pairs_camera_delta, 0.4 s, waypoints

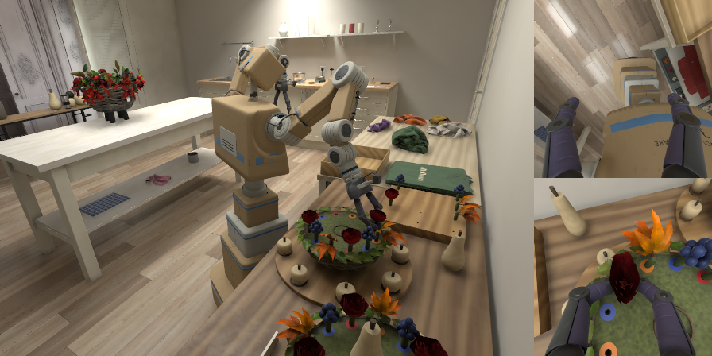R 330 139 906, 41 90 -11, -78 29 -55, 1, tips 0 -9 145, 0 9 146. L 79 -365 1591, 4 91 42, 48 35 -80, 126, tips 0 75 146, 0 -74 147. Base. Camera 648, -4 -91 -42

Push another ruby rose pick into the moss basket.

R: position x=+0 y=-2 z=-1 rotation rx=-0.2 ry=+0.0 rz=-0.1 grip=+5 thumb thumb_x=+0 thumb_y=-3 thumb_z=+0 index index_x=+0 index_y=+3 index_z=+0 | L: position x=+0 y=+0 z=+1 | base forward=+0 left=+0 turn_left=+0.0
